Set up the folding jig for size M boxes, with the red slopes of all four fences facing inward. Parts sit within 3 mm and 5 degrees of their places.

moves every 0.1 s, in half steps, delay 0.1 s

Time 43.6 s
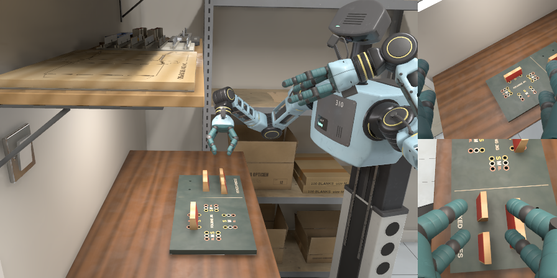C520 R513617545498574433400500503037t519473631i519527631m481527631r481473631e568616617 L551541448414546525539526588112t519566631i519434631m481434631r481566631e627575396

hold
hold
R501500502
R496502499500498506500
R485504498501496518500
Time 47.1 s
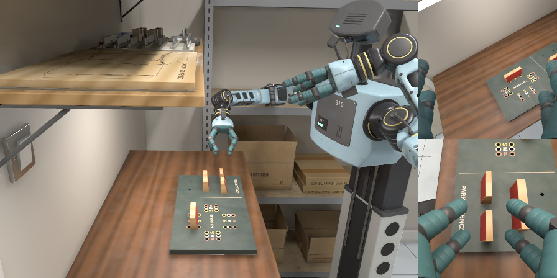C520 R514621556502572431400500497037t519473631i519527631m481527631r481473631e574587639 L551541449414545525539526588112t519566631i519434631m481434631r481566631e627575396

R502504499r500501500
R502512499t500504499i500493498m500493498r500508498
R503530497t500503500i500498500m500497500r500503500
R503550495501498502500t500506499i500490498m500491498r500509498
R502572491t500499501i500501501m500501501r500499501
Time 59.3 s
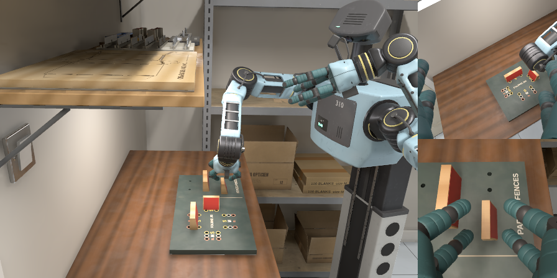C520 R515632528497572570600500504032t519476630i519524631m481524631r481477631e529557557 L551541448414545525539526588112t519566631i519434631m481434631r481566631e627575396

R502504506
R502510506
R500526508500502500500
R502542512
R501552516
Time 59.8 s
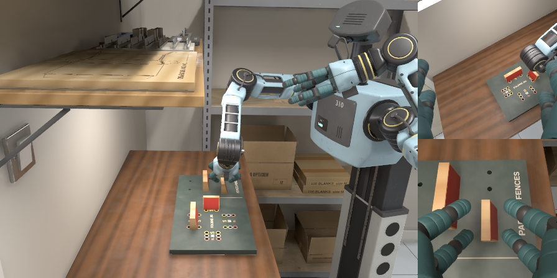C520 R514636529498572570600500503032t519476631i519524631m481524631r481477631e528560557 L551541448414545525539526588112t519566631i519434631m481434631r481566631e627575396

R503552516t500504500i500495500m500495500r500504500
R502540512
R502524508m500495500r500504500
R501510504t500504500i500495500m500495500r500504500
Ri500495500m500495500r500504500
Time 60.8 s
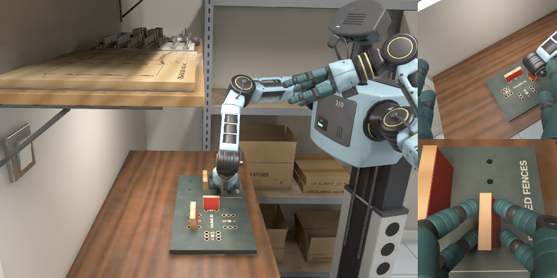C520 R514644531498572570600500503011t519486631i519513631m481520631r481485631e528564557 L551541448414545525539526588112t519566631i519434631m481434631r481566631e627575396

Rt500502499i500496498m500495499r500504498
Rt500508497i500487494m500485495r500514494
Rt500515494i500479489m500477491r500523489
Rt500516493i500477488m500476490r500525488
Rm500476489
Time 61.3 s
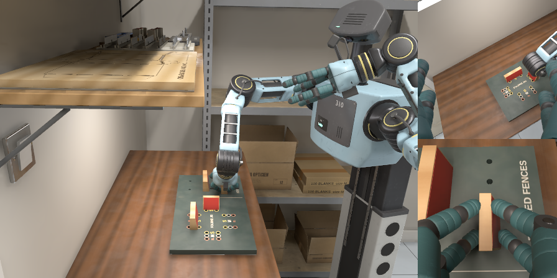C520 R514644531498572570600500503007t519487630i519511630m481518630r481487630e528564557 L551541448414545525539526588112t519566631i519434631m481434631r481566631e627575396

R501494504
R501484504
R501458504
R501436502
R501422498498496501500
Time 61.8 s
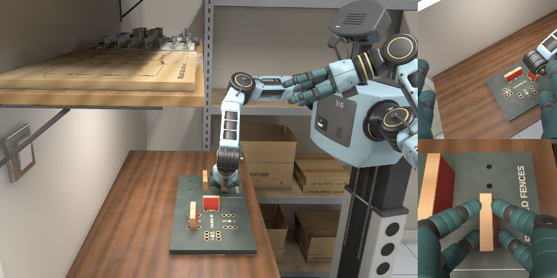C520 R514640531498572569600500503007t519488630i519511630m481518630r481487630e528562558 L551541448414545525539526588112t519566631i519434631m481434631r481566631e627575396

R501422489499492498500
R500440471498478499500
R495462449495464497500
R495480428491450497500
R493492416486442496500
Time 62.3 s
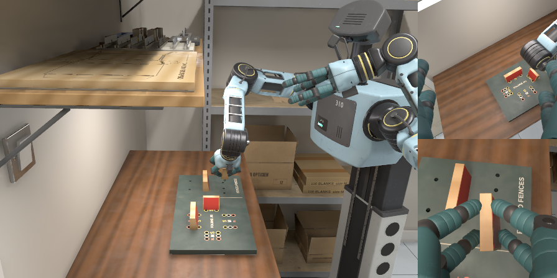C520 R513626523485575565597499523007t519488630i519511630m481518630r481487630e530553556 L551541448414545525539526588112t519566631i519434631m481434631r481566631e627575396

R494496410483438493500
R492498411483436491500
R491498409484436490500
R491498409489436493500
R492500406497434497500
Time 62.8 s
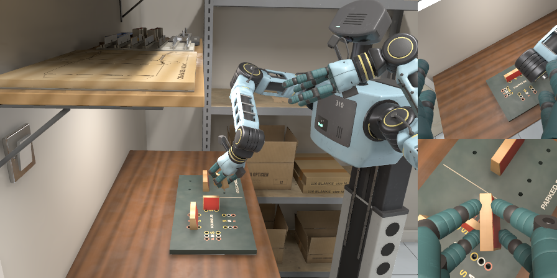C520 R510626501464582544575498566007t519488630i519511630m481518630r481487630e533552548 L551541448414545525539526588112t519566631i519434631m481434631r481566631e627575396

R493500408501434504500
R493500408505434509500
R493500408507434515500
R491500409508434519500
R492500411506434519500e521520464
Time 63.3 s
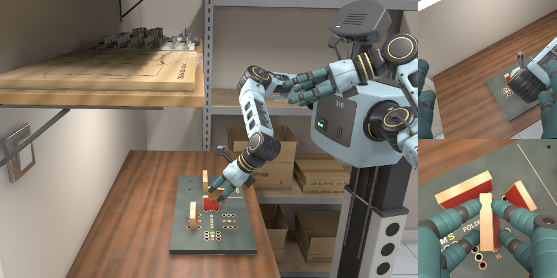C520 R508626479441578523533497594007t519488630i519511630m481518630r481487630e539554537 L551541448414545525539526588112t519566631i519434631m481434631r481566631e627574396

R491504417503440516500e507534483
R493512429501448510500e502538491
R494528452500464506500e499544496
R498544473499478504500e499550496
R499556490e499550496
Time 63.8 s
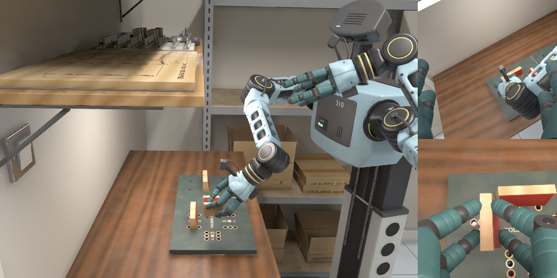C520 R506630464431572503499496600007t519488630i519511630m481518630r481487630e540562534 L551541448414545525539526588112t519566631i519434631m481434631r481566631e627574396

R501556498498494501500e501550498
R501542502498498501500e501540502
R503526503e501530502
R501512504e501520502
hold
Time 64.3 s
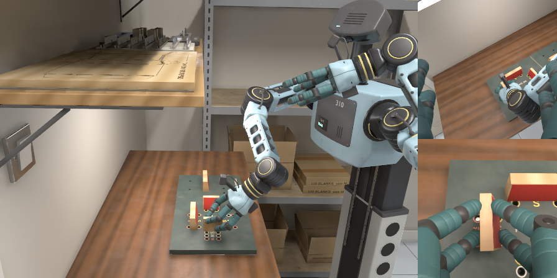C520 R506639463431572501497496600007t519488630i519511630m481518630r481487630e540570534 L551541448414545525539526588112t519566631i519434631m481434631r481566631e627575396

hold
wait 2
R502502501
R504506499500502500500
R504510499
R502510499
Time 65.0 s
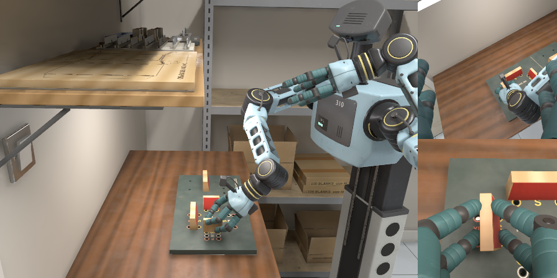C520 R506640463431572501498496600007t519488630i519511630m481518630r481487630e541572534 L551541448414545525539526588112t519566631i519434631m481434631r481566631e627575396

R502510501
R502510501
R501512504
R501512504
R501512502
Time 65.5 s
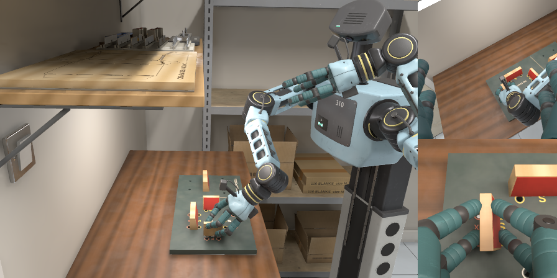C520 R506642463431572501498496600007t519488630i519511630m481518630r481487630e542573533 L551541448414545525539526588112t519566631i519434631m481434631r481566631e627575396

R501510502
Re502514499
hold
hold
hold
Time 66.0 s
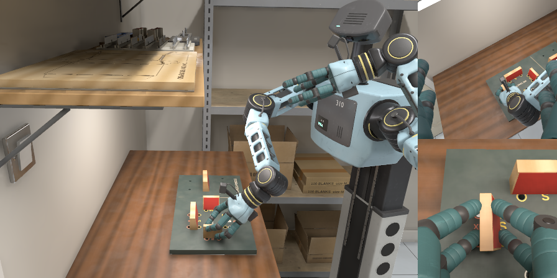C520 R506644463431572501498496600007t519488630i519511630m481518630r481487630e542575533 L551541448414545525539526588112t519566631i519434631m481434631r481566631e627575396

Rt500510496i500482491m500481492r500518492
Rt500503499i500494498m500493498r500506498
Rt500499500i500501500m500501500r500499500
Rt500497500i500503500m500503500r500497500
Rt500495500i500505500m500505500r500495500
Rt500494500i500509500m500506500r500493500
Rt500495501i500508500r500492501
Rm500499500r500492501
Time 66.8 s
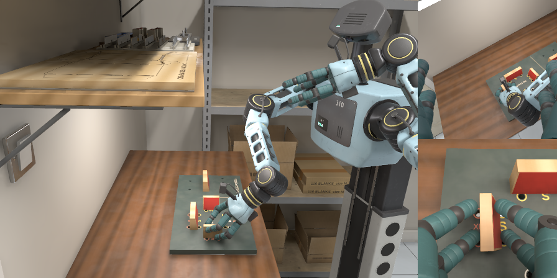C520 R506644463431572501498496600021t519481630i519518631m481524631r481483630e542575533 L551541448414545525539526588112t519566631i519434631m481434631r481566631e627575396

Rt500496501i500505500m500499500r500490501
R502494501r500490501
R501486502t500497500r500491501
R501466504r500496501
R502446506r500502500
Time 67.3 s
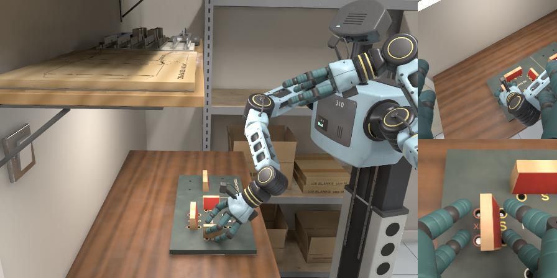C520 R506644463431572501498496600031t519477631i519524631m481524631r481472631e542575533 L551541448414545525539526588112t519566631i519434631m481434631r481566631e627575396

R503432510501504502500r500504500
R501432516500510500500r500504500
R496448537499524498500
R493468561499536496500
R490484583498550492500
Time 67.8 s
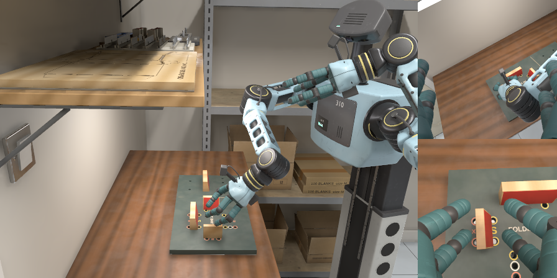C520 R506630467431573507507497600032t519476631i519524631m481524631r481475631e538567537 L551541448414545525539526588112t519566631i519434631m481434631r481566631e627575396

R490492597496558487500
R488498606493564483500
R487500608493566483500
R487500608492566488500
R489500608495566491500e475500556
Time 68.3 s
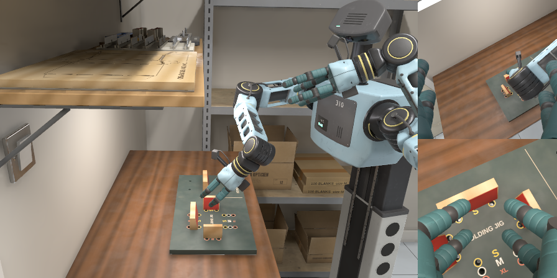C520 R504629487446579529545499589032t519476631i519524631m481524631r481476631e533567545 L551541448414545525539526588112t519566631i519434631m481434631r481566631e627575396

R489500608499566498500e483480541
R489502608505566503500e489464533
R489500608511566507500e494460521
R489500608516566510500e497466518
R487502608518566511500e496482516
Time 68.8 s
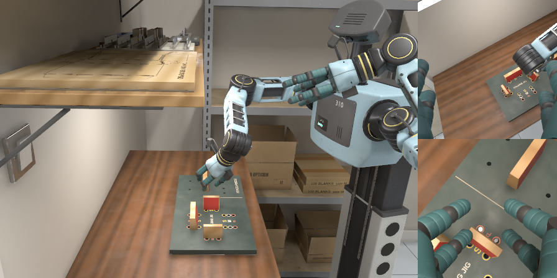C520 R501629511467580550583499556032t519476631i519524631m481524631r481476631e529562555 L551541448414545525539526588112t519566631i519434631m481434631r481566631e627575396

R486504607519564509500e494502521
R488508600516560505500
R491510586511552503500
R494510562507536502500
R496506537504522501500
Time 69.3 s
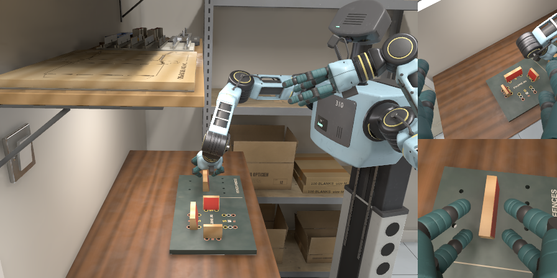C520 R499630535494571570600500509032t519476631i519524631m481524631r481476631e527562563 L551541448414545525539526588112t519566631i519434631m481434631r481566631e627575396

R499502517
hold
hold
hold
hold
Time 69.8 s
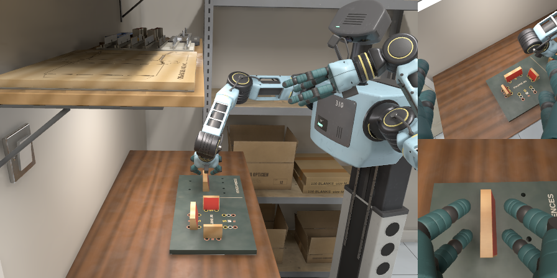C520 R498631538498570572600500503032t519476631i519524631m481524631r481476631e527562563 L551541448414545525539526588112t519566631i519434631m481434631r481566631e627575396

R503504503
R502512506
R502528508
R502544512
R500554515
R500554515t500505500i500496500m500496500r500506500
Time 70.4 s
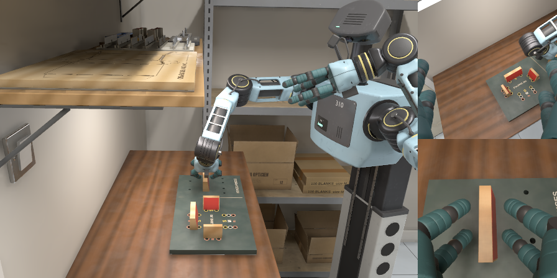C520 R498638539498569572600500503032t519476631i519524631m481524631r481476631e527566563 L551541448414545525539526588112t519566631i519434631m481434631r481566631e627575396

R502542512
R502526508500498500500t500505500i500496500m500496500r500506500
Rt500505500i500496500m500496500r500506500
Rt500505500i500496500m500496500r500506500
Rt500505500i500496500m500496500r500506500
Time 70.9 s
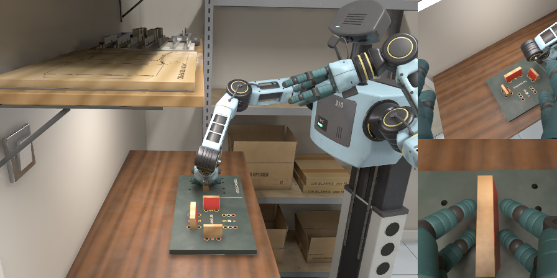C520 R498644541498569572600500503019t519483631i519519631m481519631r481483632e527570563 L551541448414545525539526588112t519566631i519434631m481434631r481566631e627575396

R501500504t499500500i500496500m500501500r500501499
Rt500499500i500496500r500500499
Ri500496500
Ri500496500
Rt500502500i500499500m500498500r500502500
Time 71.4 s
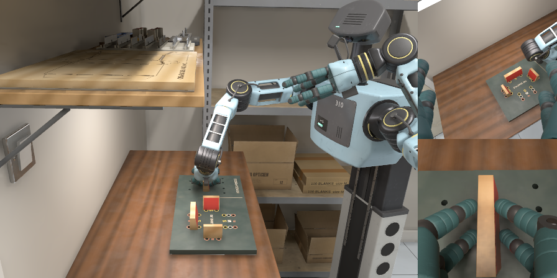C520 R498644541498569572600500503015t519483631i519514631m481520631r481483631e527570563 L551541448414545525539526588112t519566631i519434631m481434631r481566631e627575396

Rt500508497i500491496m500489497r500512496
Rt500514494i500481491m500479492r500521491
Rt500517492i500476487m500475488r500526487
R502498501
R502492501m500476489
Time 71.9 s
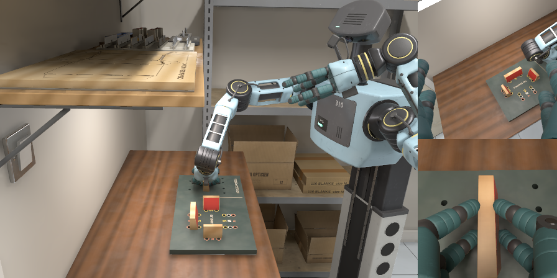C520 R498644541498569572600500503011t519486630i519513630m481518630r481486631e527570563 L551541448414545525539526588112t519566631i519434631m481434631r481566631e627575396

R502482501
R501458504
R501434504
R502418501498498501500
R505418496500492500500e502446512
